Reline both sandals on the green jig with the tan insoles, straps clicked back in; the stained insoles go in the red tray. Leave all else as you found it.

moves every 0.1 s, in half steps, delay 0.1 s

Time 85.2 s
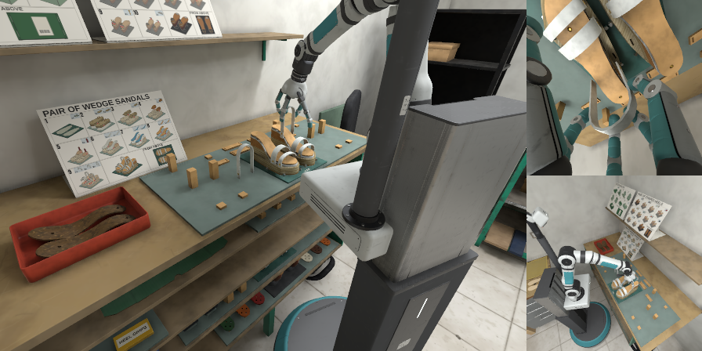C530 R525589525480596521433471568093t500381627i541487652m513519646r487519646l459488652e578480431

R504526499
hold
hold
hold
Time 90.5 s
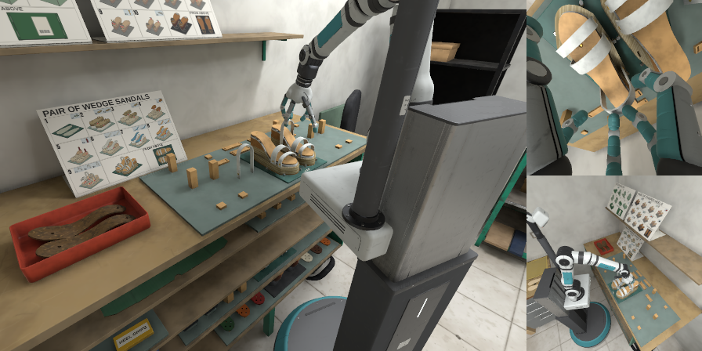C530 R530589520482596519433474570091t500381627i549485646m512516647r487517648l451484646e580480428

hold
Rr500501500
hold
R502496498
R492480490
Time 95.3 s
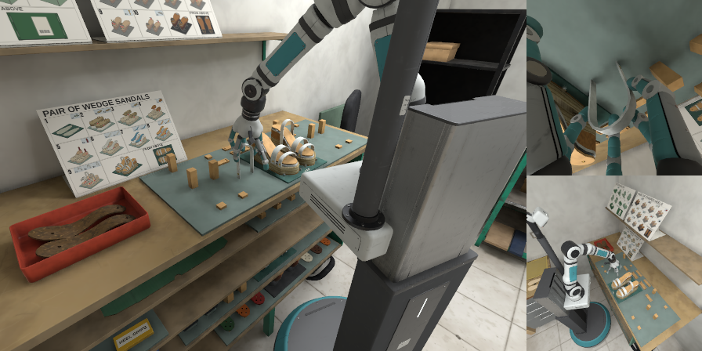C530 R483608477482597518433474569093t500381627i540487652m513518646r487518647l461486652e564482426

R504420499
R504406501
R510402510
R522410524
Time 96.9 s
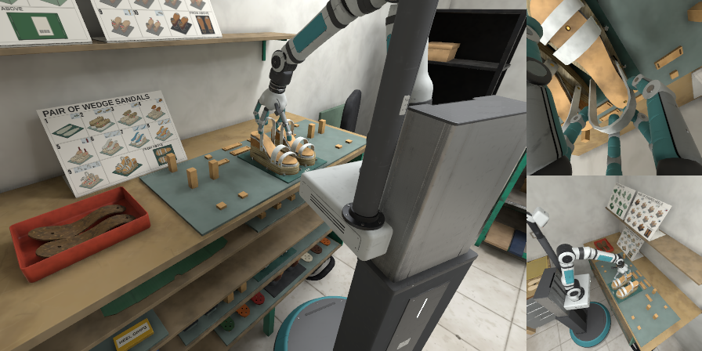C530 R504593505479596521434471569093t500381627i541486653m513518646r487518647l460486653e575480426

hold
hold
R500506500
R500514502
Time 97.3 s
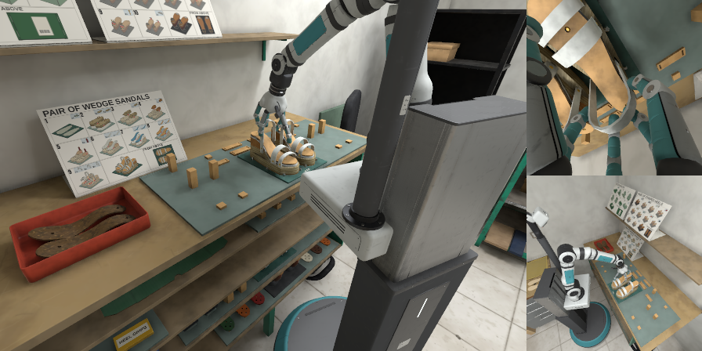C530 R504594504479596521434470569093t500381627i541486653m513518646r487518647l460486653e574480426

R502514502
R504510499
R504506499
R502506500
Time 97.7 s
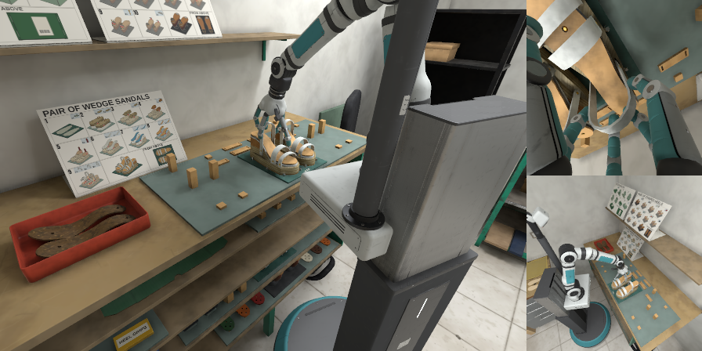C530 R504598505479596521434470569093t500381627i541486653m513518646r487518647l460486653e573480428

R502504500
R502504498
R503504497
R504506499
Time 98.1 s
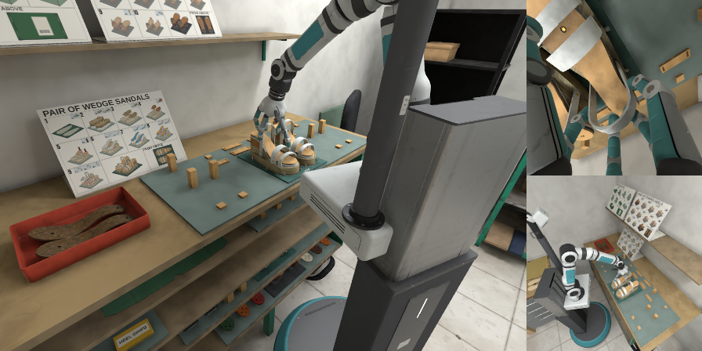C530 R504599505479595521434470569093t500381627i541486653m513518646r487518647l460486653e572481429

R504508499
R504508499
R502504500
hold
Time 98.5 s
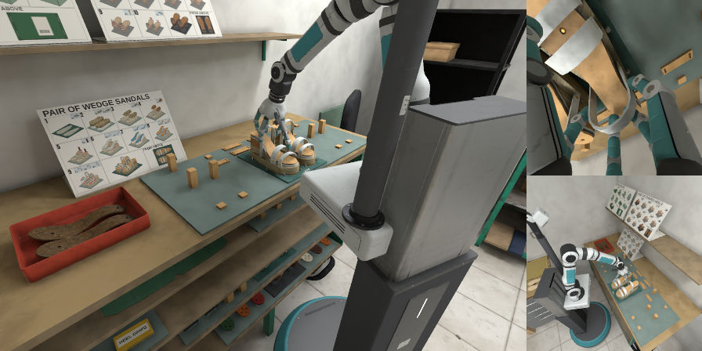C530 R504601505479596521434470569093t500381627i541487653m513518646r487518647l460486653e572481430

hold
Ri507498499l494498499
Ri505498499l495498499
Ri505498498l495498499
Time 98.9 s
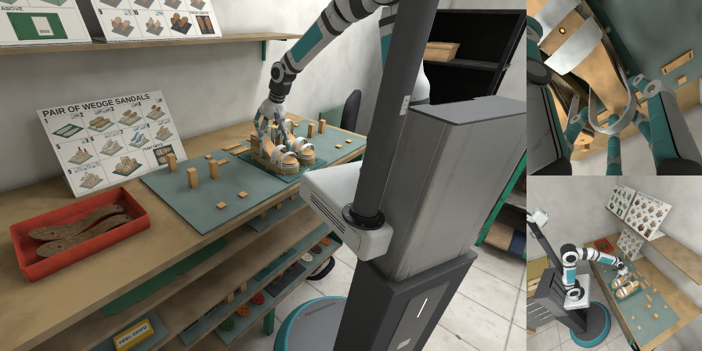C530 R504601505480596521434471569093t500381627i545486652m513518646r487518647l457485652e572481430

Ri505498498l495499498
Ri505498498l495499498
Ri505498498l495499498
Ri504499498l496499498
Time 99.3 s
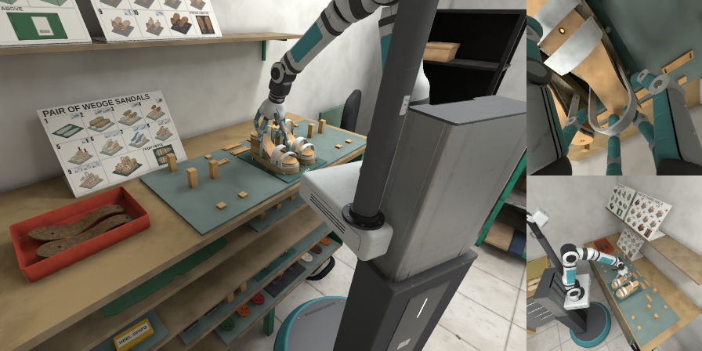C530 R504601505479596521434470569093t500381627i549484650m513518646r487518647l452484650e571481430

hold
Ri501500498l500500498
Ri499500498
Rl502501498
hold
R503494497
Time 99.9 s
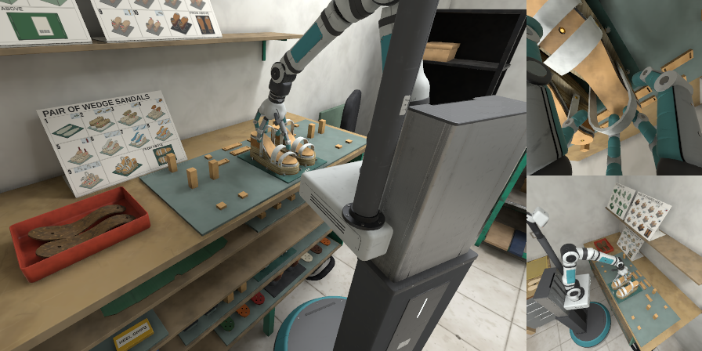C530 R504601505479596521434470569093t500381627i550483647m513518646r487518647l452484647e572481430

R503476497
R503454497
R512440489498498498500
R521440481495498497500
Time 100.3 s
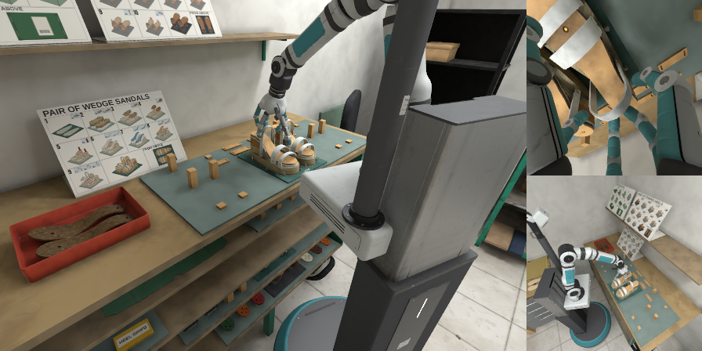C530 R504594504479596521434471569093t500381627i550483647m513518646r487518647l452485646e574480427

R524468477
R522500479497500497500
R514514487
R505514497
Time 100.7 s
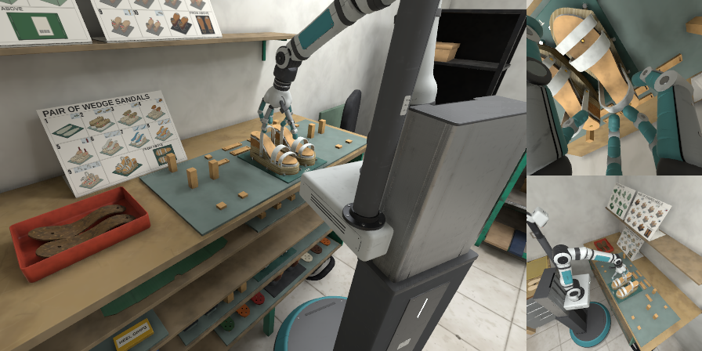C530 R509590500482597519432474569093t500381627i550483647m513518646r487518647l452485646e579479422

R504516499
R504520499m500501501
R503520497
Rm500501502r500500501
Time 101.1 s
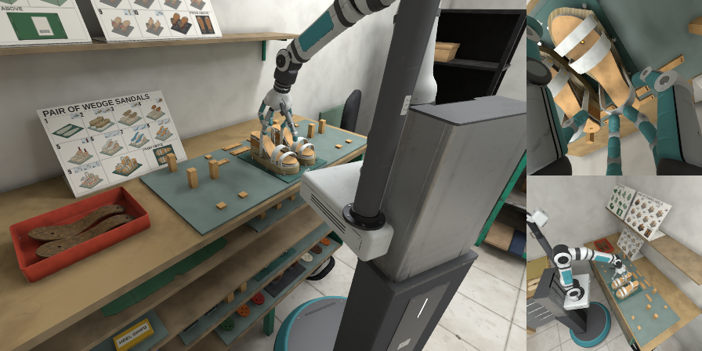C530 R509591500481596520433472569093t500381627i550483647m513517646r487518646l452485646e578479422

R504506499r501500502
R504496499m500500502r502499501
R502488502m500501502
R502482502
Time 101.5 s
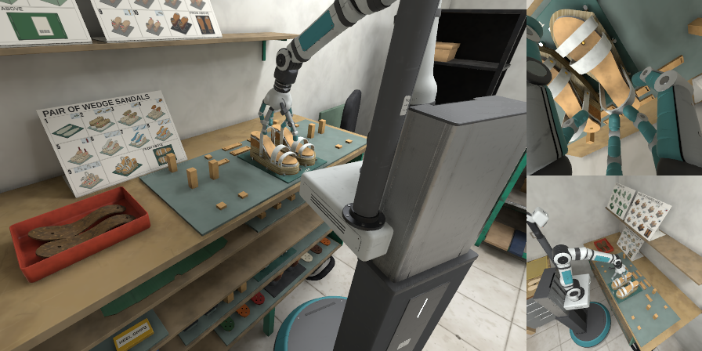C530 R509590500482596519432474569092t500381627i550483647m513518648r488518647l452485646e579479422

R504484499m500500499r499500499
hold
hold
hold
R503478497t500513510i526492501m511514502r489515502l473491501
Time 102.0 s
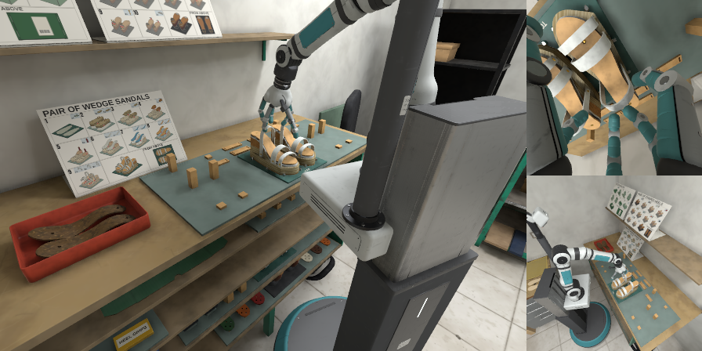C530 R509588500482597519432474569092t500381627i550483647m513518647r487518646l452485646e579479421

R509452492498500498500t500540520i560481484m520526501r481527501l441480487
R522436477495500497500t500552518i556482484m523531500r477532500l446482487
R531430463492500493500t500535509m517523499r483523499
R535426456490500492500t500513501i514495490m514519498r486519498l485496490
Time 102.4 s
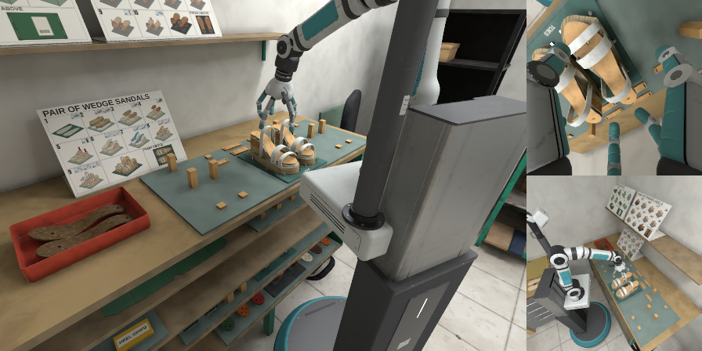C530 R511580498483597517432476569104t500415645i598468640m528538649r472539648l405469641e583478417

R537426455488500492500t500497500i505498495m510515499r490514499l492498494
R538430457488500492500t500491500m509513499r491513499l494498495
R536434457490500492500t500490500m508511499r492511500l496498497
R529446465490500492500t500491500m507510499r493510500l497499498
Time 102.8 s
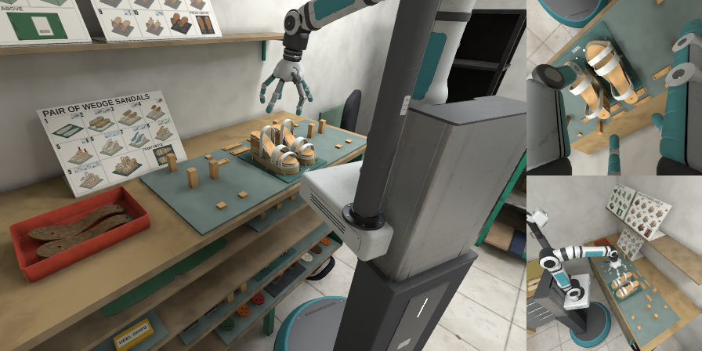C530 R520563487489599509431486571135t500423647i610464632m544561647r456561647l390464631e593478405

R522462477492500493500t500489500i502499498m507509500r493510500
R512482489t500494501m506508500r495507500
R505494497t500496500
Rt500498500i504499496
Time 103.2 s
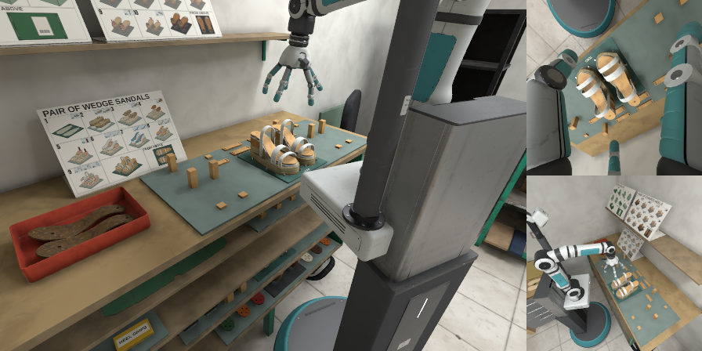C530 R523556482492600506431491571158t500412647i609464633m552571647r448572647l387463629e595479403

hold
hold
Ri503499498
hold
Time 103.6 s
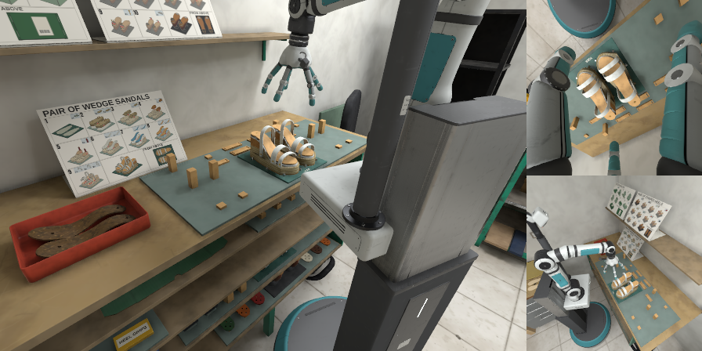C530 R523556482493600505430491571158t500410647i610464632m553573647r447573647l387463629e594479403

R502500502i503499497
hold
hold
hold
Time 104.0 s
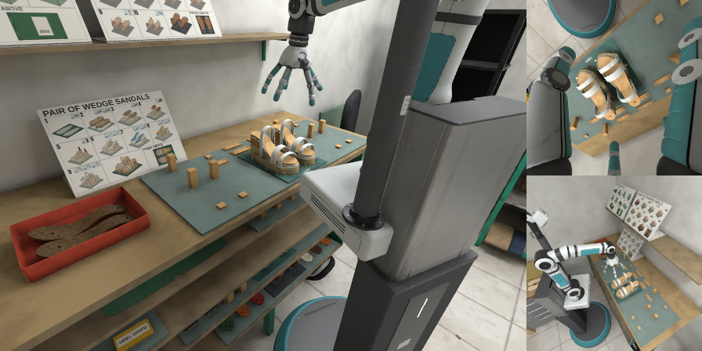C530 R523556482493600505430491571158t500410647i613463629m553573647r447573647l387463629e594479404

hold
hold
hold
hold
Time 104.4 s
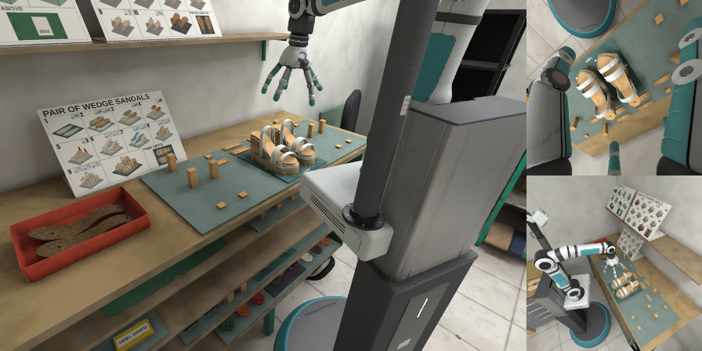C530 R523556482493600505430491571158t500410647i613463629m553573647r447573647l387463629e594479404

hold
hold
hold
hold
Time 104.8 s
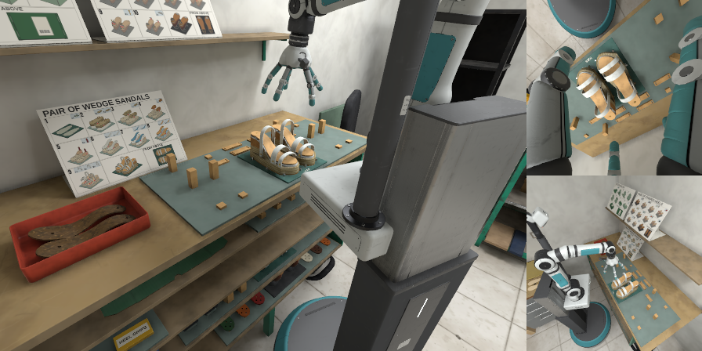C530 R523556482493600505430491571158t500410647i613463629m553573647r447573647l387463629e594479404

done
